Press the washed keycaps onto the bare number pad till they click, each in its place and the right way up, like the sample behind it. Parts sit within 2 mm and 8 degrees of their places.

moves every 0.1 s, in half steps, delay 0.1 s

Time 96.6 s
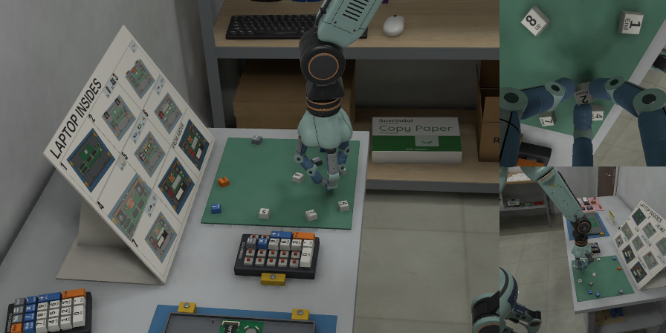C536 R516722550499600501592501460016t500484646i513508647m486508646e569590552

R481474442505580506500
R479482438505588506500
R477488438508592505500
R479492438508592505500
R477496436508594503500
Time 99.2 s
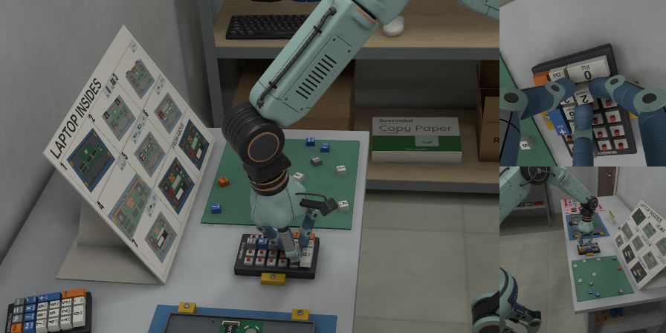C536 R501723506518598512418522447016t500484646i514507647m486509646e554611527

Ri498500499m500498500
Rt500501500i499500500m500499500
Rt500499500i501501500m499501500
Rt500497500i503501500m497502500
hold
Rm498501500
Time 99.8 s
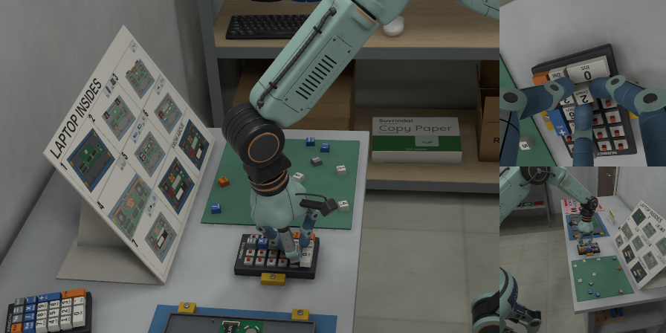C536 R501723506518598512418522447018t500482647i515508646m486509646e554611527

R500500500
R500492500m498501501
R500484500t500505500i497499501m501498501
R502482502498500504500
R506486503496500506500t500505500i495498500m503497500
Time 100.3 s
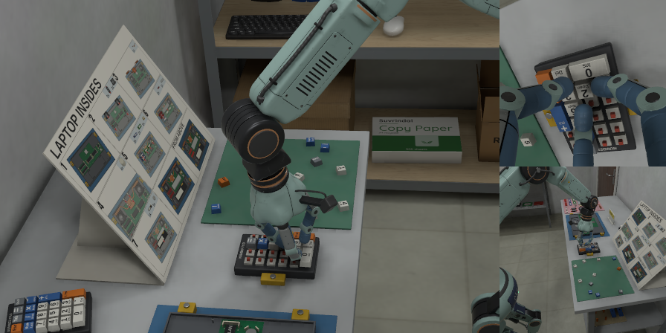C536 R501721507517598511418521447016t500484647i514507647m485509646e555609528

Rt500505500i495497500m504497500
R502498502500500502500t500505500i495497500m504498500
Rt500505500i495497500m504498500
Rt500505500i494497499m504498500
Rt500505500m504498500
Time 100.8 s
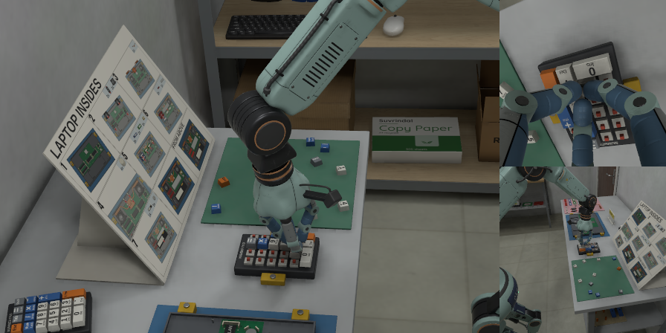C536 R502720507515598510417518447002t500491647i507504647m490506647e556607529

R500506498t500505500m504498500
R500512498m505497500
R500518500t500503498i497497498m503498498
R500522502t500505497i494496497m504497497
R500526500
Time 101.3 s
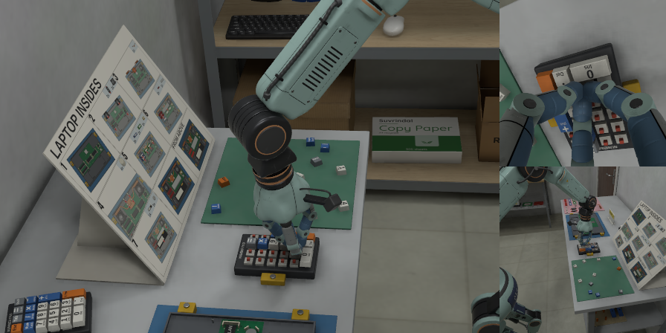C536 R502722507515598510417518446000t500492648i506503647m493503646e556608528

R500530502t500506498
hold
R502524504t500506497i495500499
R502508504
R501490506t500505497i496500499
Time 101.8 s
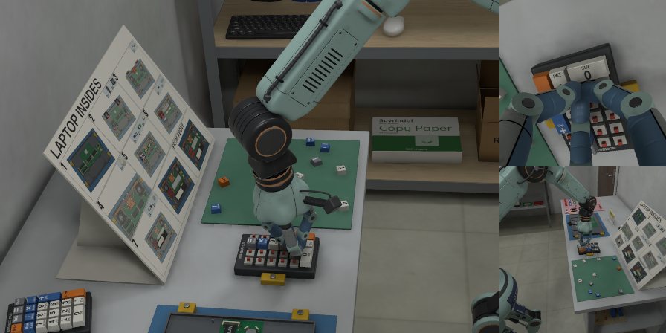C536 R502722507515598510417518446000t500492648i506502646m493503646e556608528

R494478518500490500500t500500499i500502500m500502500
R487472531498474502500t500491499i507505500m494504500
R482480547496448504500t500486499i512507500m490506500
R479492554494426505500m490506500
R477498556492412505500
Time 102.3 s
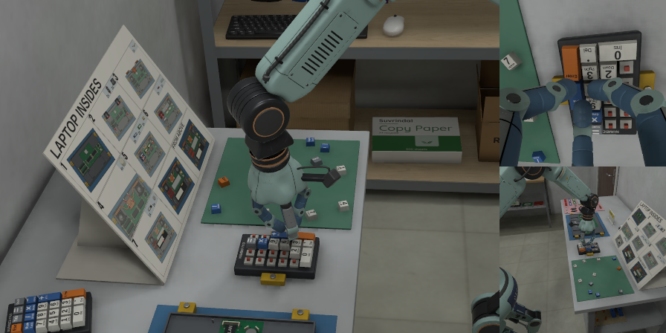C536 R498717516508599511442514420020t500481646i515509647m485509646e558604533

R477502556490410505500
R477502556490410503500
R477504554490412501500
R477508554490410499500
R477514554490412499500
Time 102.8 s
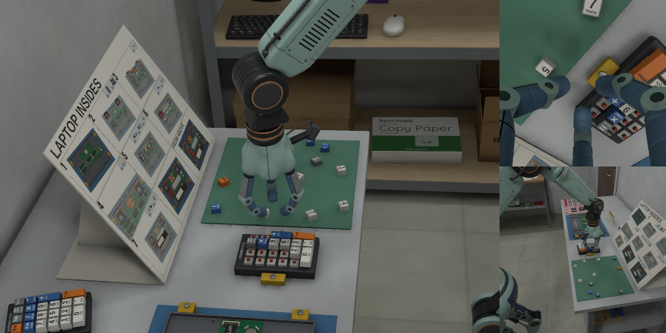C536 R491719531500600504521504402026t500478646i518511647m482511646e558602542

R480524548492428499500
R482532541494446497500
R490532523498470500500
R497524508
R500512500
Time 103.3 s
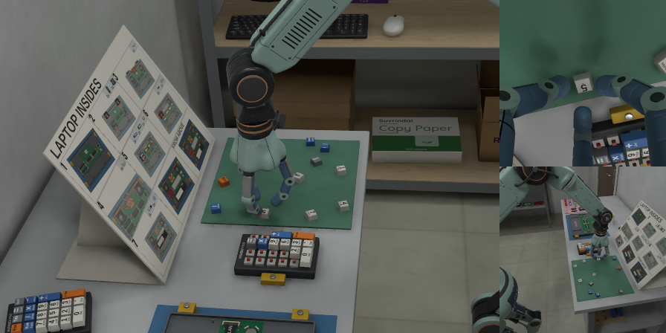C536 R488726539500600500558500419026t500478646i518511647m482511646e553606547

hold
hold
hold
R500510500
R500516500
R500516500
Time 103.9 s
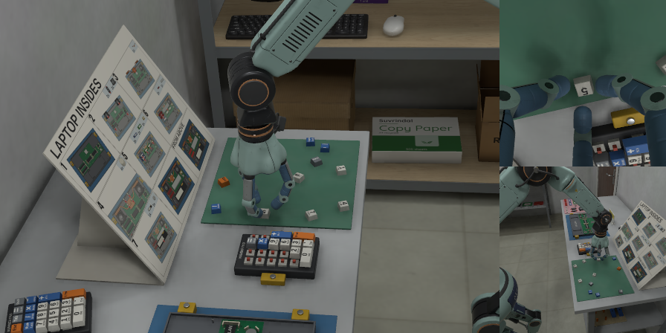C536 R488727539499600500558500419026t500478646i518511647m482511646e552608547

R500510500500502500500
hold
hold
Rt500504500i495497499m504498500
hold
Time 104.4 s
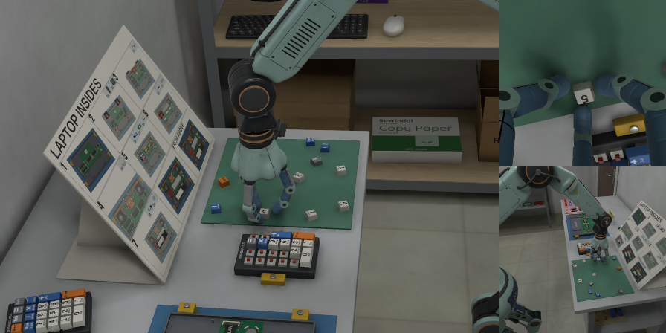C536 R488729539499600500557500418025t500479646i518511647m482510646e552608547

Rt500504500m504498500
Rt500504500i496497500m504498500
Rt500504500m504498500
Rt500500501i496498500m504497500
Rt500502499i498498498m503498498
Rm502498498
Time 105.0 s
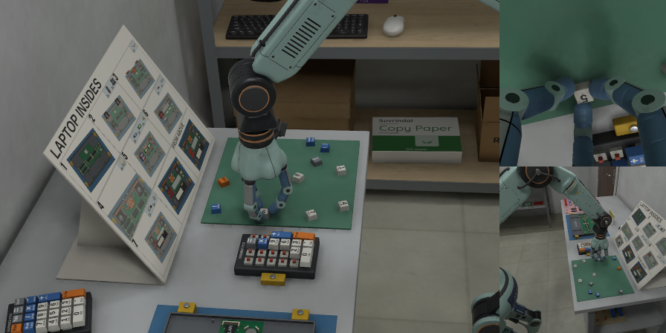C536 R488729539499600500557500418015t500483647i513507647m487508647e552608547

hold
Ri498499499
hold
R500496500
R500492500
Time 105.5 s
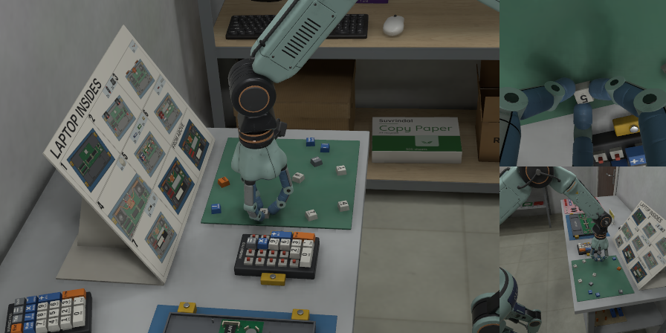C536 R488729539500600500557500418015t500484647i513508646m486508646e552608547

R500486500
R500484500
R500488500
hold
hold
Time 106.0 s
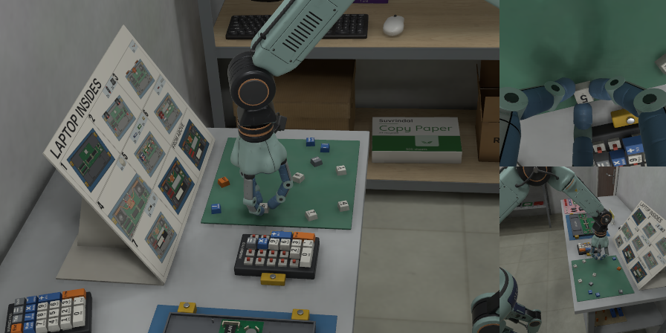C536 R488726539499600500557500418015t500484647i513508646m486508646e553606547

hold
R500488498500502500500
R501474492500510500500
R506466474504536500500
R512462457510564503500
R515470445512580503500
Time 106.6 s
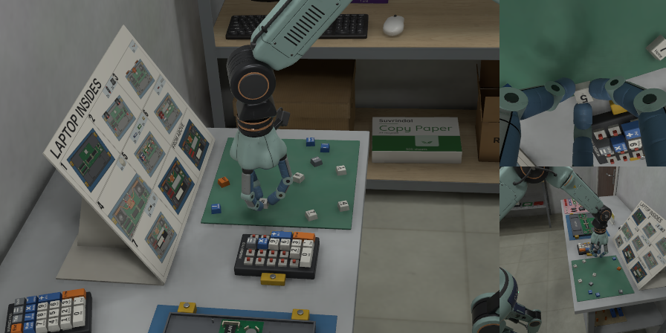C536 R489720536499600502541502409015t500484647i513508646m486508646e556603544

R515480437514590501500
R515492437514592499500
R515496437514594497500
R515500437512594495500
R513504437510590495500
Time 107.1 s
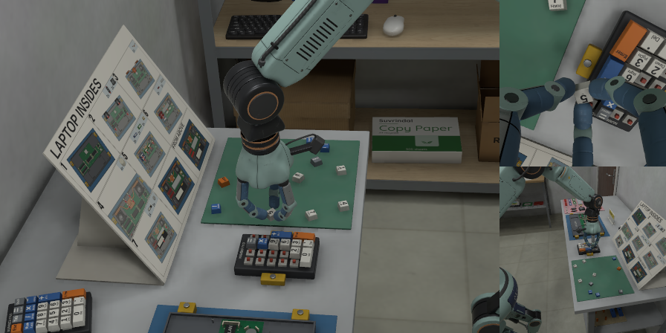C536 R493716519506599514460515410015t500484647i513508646m486508646e556606533

R513514441508578495500
R512524451504560494500
R509528471502534496500
R503524492
R500516500
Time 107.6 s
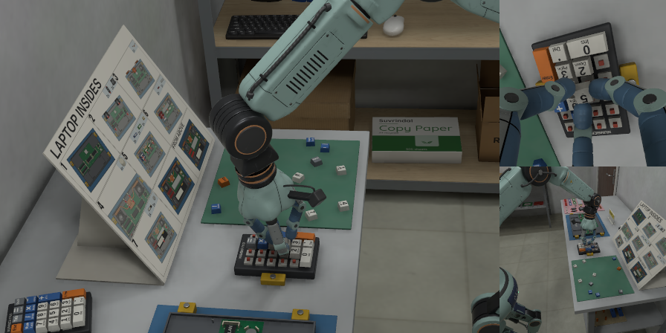C536 R497721507518598513420522445015t500484647i513508646m486508646e552613527

R500508500
hold
hold
hold
R500502500
R500504500
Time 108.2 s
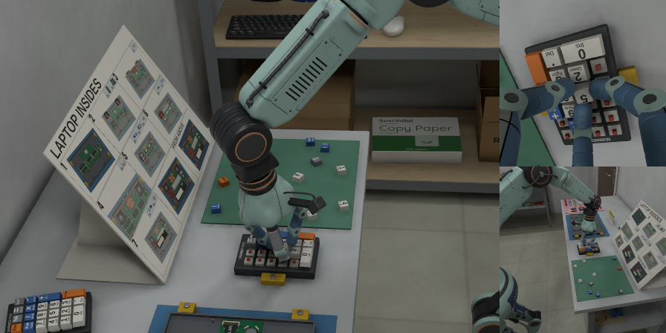C536 R496723507518598513420522444015t500484647i513508646m486508646e552614527

R500504500
R500502500500502500500i499499499m501499499
Rt500501500i499500500m500499500
Rt500499500i501501500m499501500
Rt500497500i503501500m497501500
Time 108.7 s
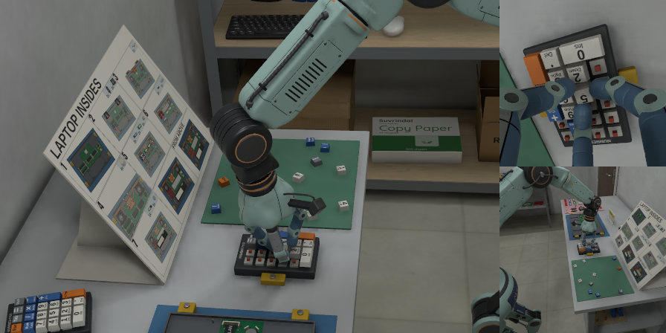C536 R497723507518598512419522445016t500483647i513508646m486508646e552614527

hold
Ri502501500m498501500
R500498500
R500490500m498502501
R500484502t500505500i497499501m503499501
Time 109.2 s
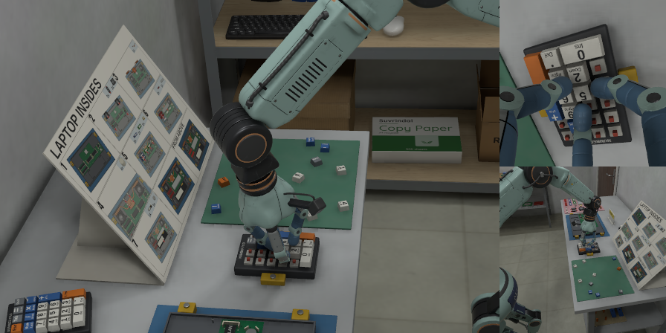C536 R496722507518598512419522445020t500481647i515509646m484509646e552614527

R504484502498500502500
R506488503496500506500t500505500i497498500m504497500
R504494502t500505500i496497500m505497500
Rt500505500i496497500m505497500
Rt500505500i496498500m505497500
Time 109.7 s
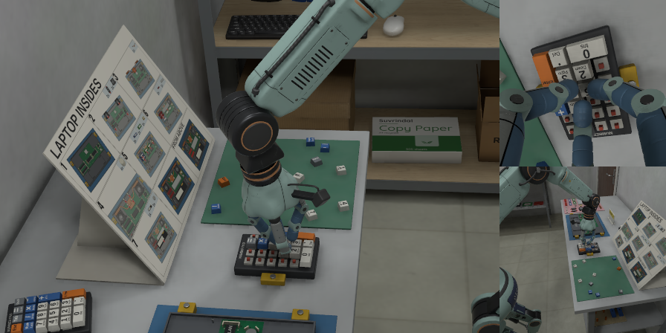C536 R497720507515598510419518445008t500489647i511506647m489506647e554610529

Rt500505500i495497500m505497500
Rt500505500i495497500m505497500
R500504500t500505500i495497500m504497500
R500510500t500504498i496498497m505497497
R498518500t500505498i495497497m506496497
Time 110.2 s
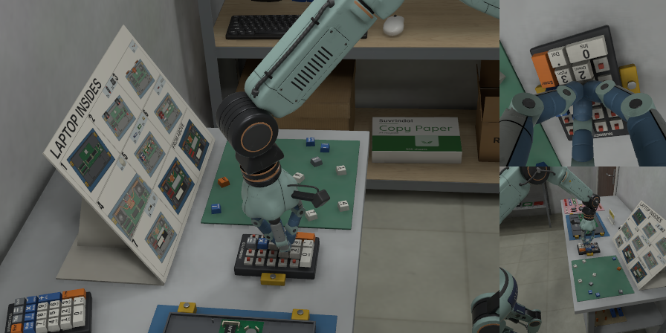C536 R497721507515598510419518445000t500493648i507504648m493504648e554611529

R500524500
R500526500i495497498m506497498
R502530500
R504530502t500506497
R504526502t500506497m505500499
R506510503i495500499
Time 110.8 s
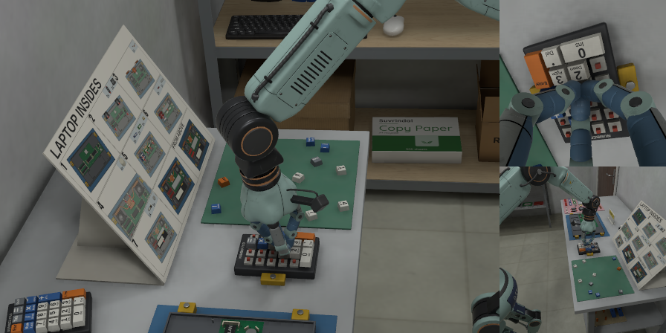C536 R496722507514599510419517444000t500491648i507501646m494501646e553612528

R506492504500502498500t500506497m504501499
R510480519500510500500t500501498i499501499m500502499
R517472538500526500500t500492499i506504499m493505499
R523478554500556502500t500486499i511507499m488508499
R529492565497580506500
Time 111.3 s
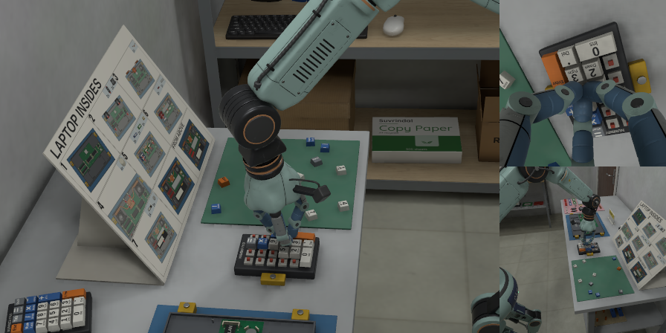C536 R500718513515599508411517457006t500488647i509505646m491506647e557605534

R530498569499592506500m492504500
R530500567501594506500
R530500567501596506500m499500500
R530500567502596504500t500501500
R530498567504594504500
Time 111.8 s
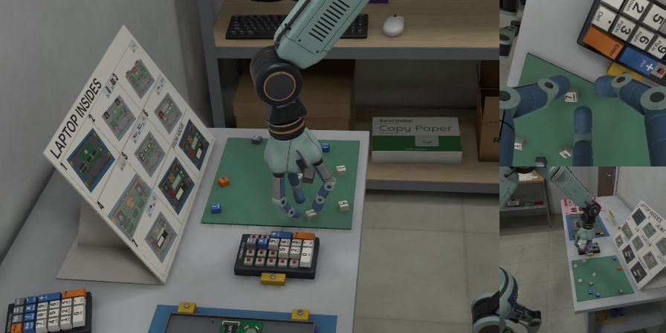C536 R508718531510599495409511541026t500478646i518511647m481511646e564595546

R531500565506592504500
R531500565506594503500
R531500565506594503500
R529500565508594501500
R531504565508594499500
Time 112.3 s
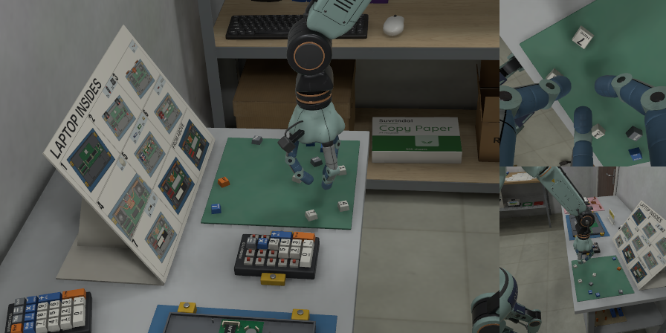C536 R516718549501600494474506596026t500479646i518511647m482511646e571588554

R531508565508594499500
R529512563506590499500
R525522556506576499500
R520532548504558498500
R512532527502532498500
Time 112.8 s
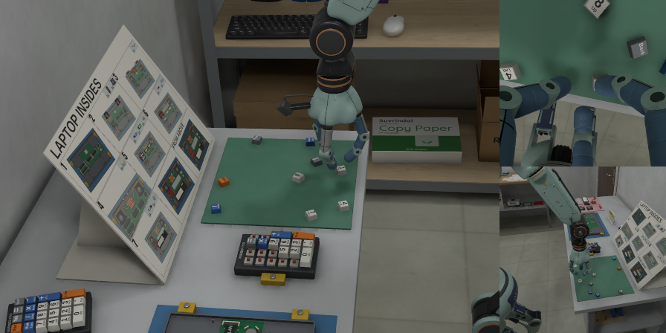C536 R523722566499600499551501586026t500479646i518511647m482511646e572588561

R505528510
R500514500502500500500
hold
R500500500
hold
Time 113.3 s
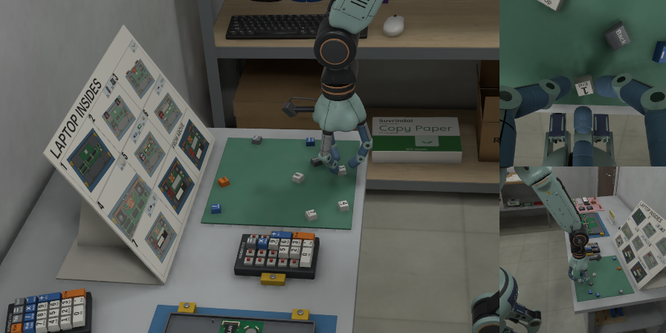C536 R524726568500600500559500581026t500479646i518511647m482511646e569590561

R500502500
R500508500500502500500
R500516500
R500514500
R498510500
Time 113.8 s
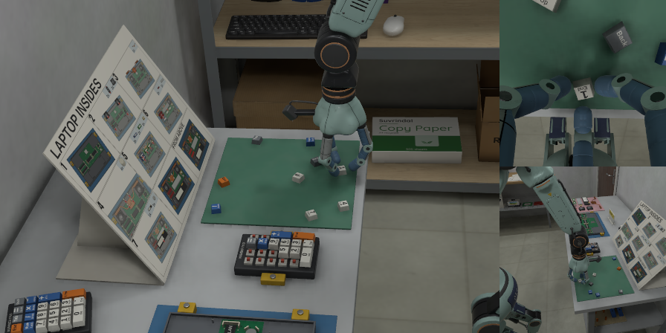C536 R524729568500600500560500580026t500479646i518511647m482511646e568591562

hold
R500502500
Rt500505500i496497500m504497500
hold
Rt500505500i496497500m504497500
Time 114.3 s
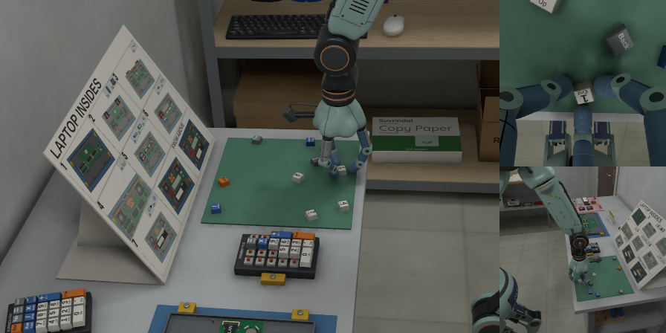C536 R524729568500600500560500580019t500483646i516509647m484509647e567592562

Rt500505500i495497500m504498500
Rt500503500i498499500m505498500
Rt500502499i497498498m503498498
hold
hold
R500500500
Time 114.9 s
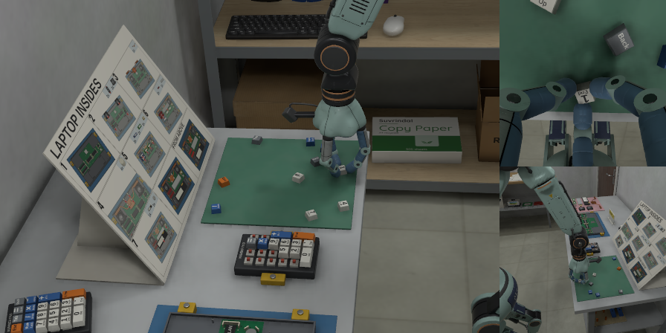C536 R524729568500600500560500580015t500485647i514508646m486508646e567592562

R500496500
R500492500
R500486500
R500482500
R500488500
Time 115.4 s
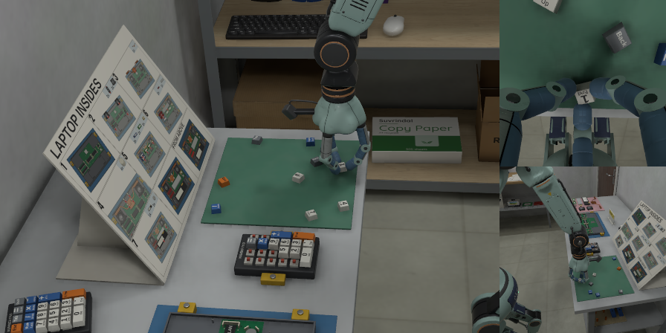C536 R524726568500600500560500580015t500484647i514508646m486508646e569590561

hold
hold
R498486496500496500500
R497472488500488500500
R489464467498460502500
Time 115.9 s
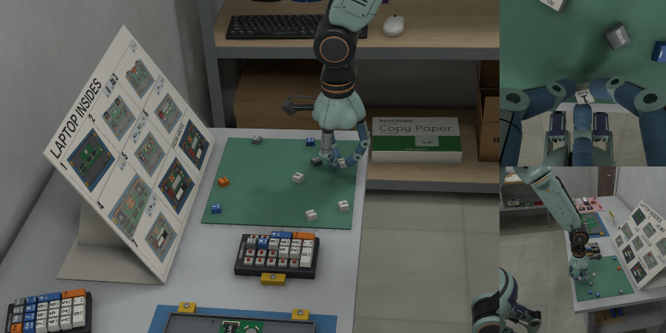C536 R523723567500600500557500582015t500484647i514508646m486508646e571588560

R481466446494432501500
R474474430492412501500
R472482425492404501500
R472490425492402499500
R473494421490400499500
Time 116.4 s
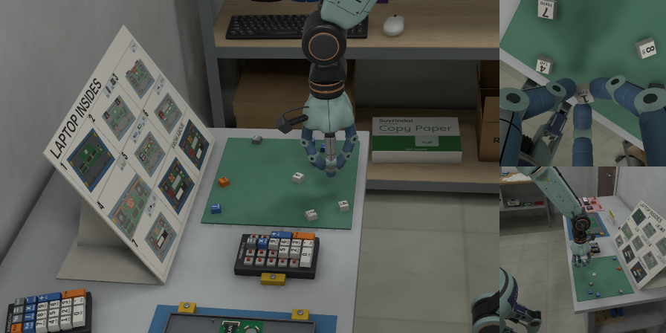C536 R517717549501600495481506598015t500484647i514508646m486508646e572588554

R473498421490402497500
R470500423492404495500i498499499m501498499
R470500423493404493500
R471500421493402493500
R473500421495400494500
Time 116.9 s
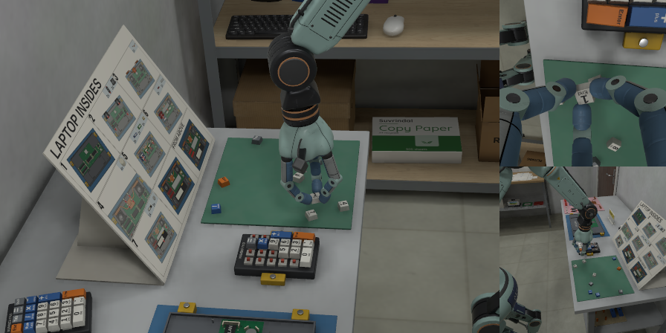C536 R510716528513599494411514544016t500484647i514508646m485508646e564595544

R473500421497400494500
R471502421499400492500
R473506421501404492500
R474516426501416494500
R479522438500436496500i499498499m502499499
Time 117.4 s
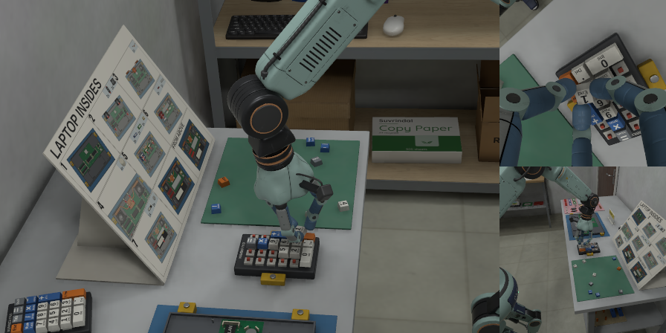C536 R502718507519598509411521459016t500485647i514508646m485508646e556607529

R487526463500464498500
R495526486
R500518498
R500508500
hold
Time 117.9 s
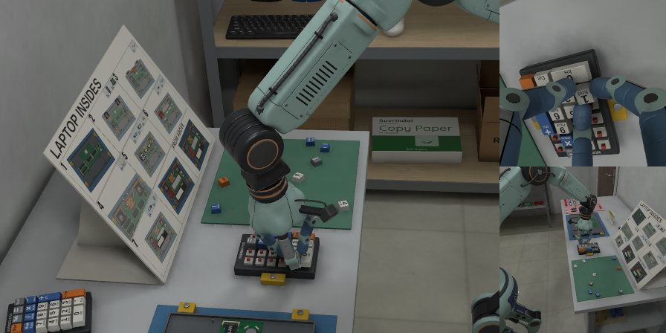C536 R501723502518598512419522445016t500484647i514507646m485508646e554612525

R500500500500500500500
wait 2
R500502500
hold
R500502500
Ri498499500m501499500
Rt500501500i499500500m501500500
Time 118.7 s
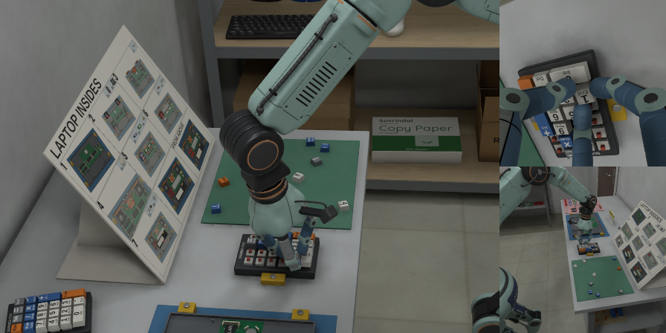C536 R501723502518598512419522445016t500484647i514507646m486508646e554613525

Rt500499500i501501500m499500500
Rt500497500i502501500m497501500
hold
Rm498501500
hold
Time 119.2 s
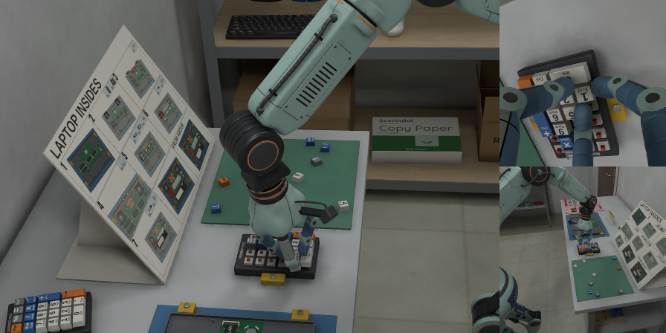C536 R501723502518598512419522445020t500482647i516509647m485509646e554613525

R500492502m498500500
R500482502t500506500i495498500m502498501
R502482502498500504500
R504488502495500508500t500506500i495497500
R504494502t500506500i495497500m505498500
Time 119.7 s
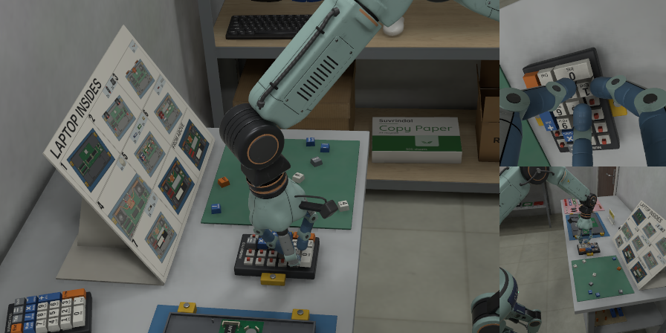C536 R501720502516598511419520445013t500487647i513507647m485508647e556609526

Rt500506500i495497500m505498500
Rt500506500i495497500m505497500
Rt500505500i494497500m505497500
Ri495497499m505497499
R500506500m505497500
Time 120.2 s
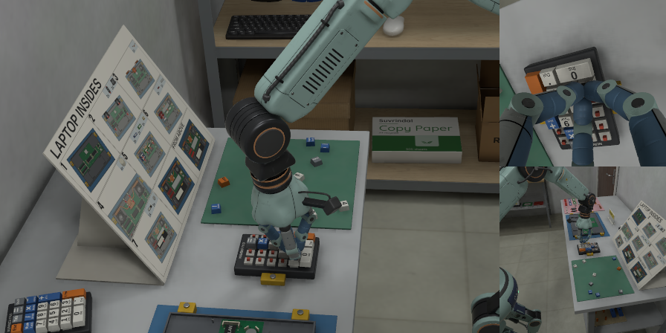C536 R501720502515598510419518445001t500493648i507505648m491505647e556608526

R500512500t500505498i494496497m504498498
R500518500
R500522500t500504498i495496497
R500526500i495497498m503498498
R500530500t500505497i495497498m504498498
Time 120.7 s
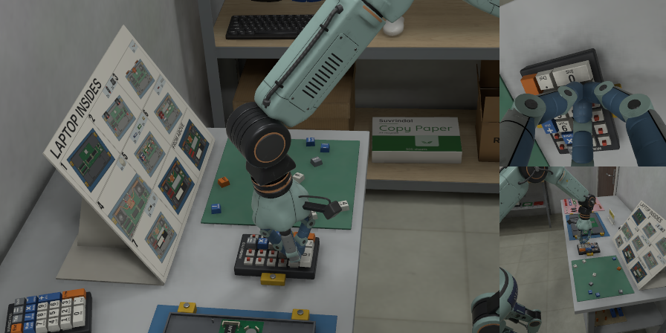C536 R501722502514598510419518445000t500493648i505503647m492503647e555610526

R502528502i495499498
R504524502t500506497i496500499
R504508502t500506497
R505490506500502498500t500505497i496501499
R512478519500518500500t500500498i501502499m501501499
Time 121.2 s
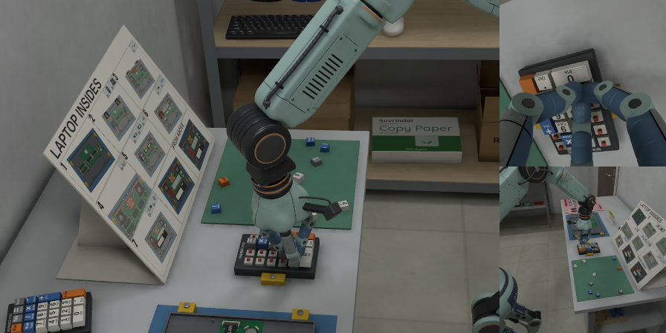C536 R501722502515598510418518445000t500493648i506504647m492504647e556609526

R519470536500538502500t500491499i508505499m494504500
R524480546498566504500t500485499i512508499m490506500
R526494548497588506500t500487500i511507500
R526500548499600506500t500493500
R526500546501602506500m497502500
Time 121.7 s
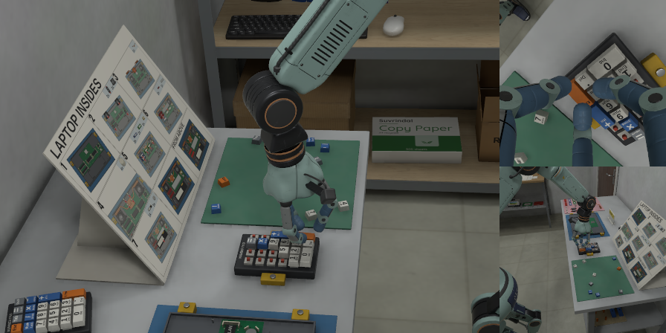C536 R507718513513599499401513505025t500478646i517511646m483509646e561599536

R528498547504602504500i501500500
R526498544504600504500
R526500546506602504500t500501500i500499500
R526502544506600504500
R526502544506598504500
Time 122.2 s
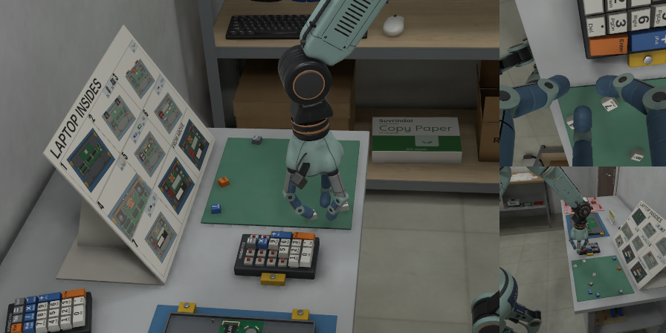C536 R514718526504600493447508585026t500479646i518511646m482510646e568591544

R526504544508600503500
R526506542508600499500
R524510544508600499500
R524520544508592499500
R523530540506576499500
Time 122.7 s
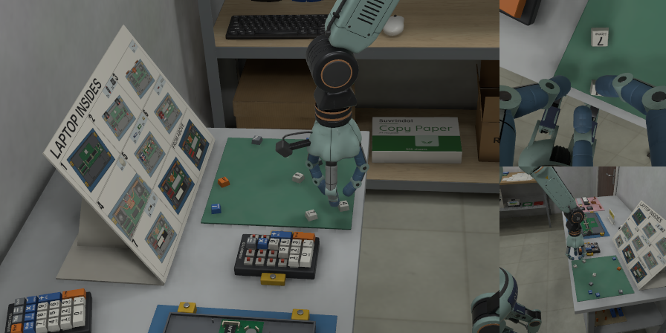C536 R521720538499600498534502594026t500479646i518511646m482510646e572588548

R516534525504548498500
R507528509
R502516502500502500500
hold
hold
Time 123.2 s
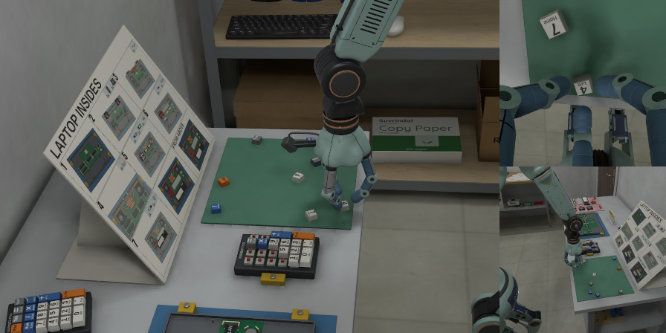C536 R523726542500600500554500584026t500479646i518511646m482510646e569590549

hold
R498508498
R496516498500502500500
R498514500
R500510500
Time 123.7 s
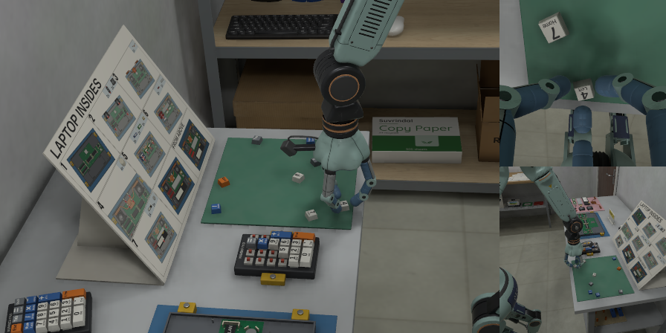C536 R523728541500600500554500584026t500479646i518511646m482510646e567591548

hold
hold
Rt500505500i497498500m504498500
hold
Rt500505500i497498500m504498500
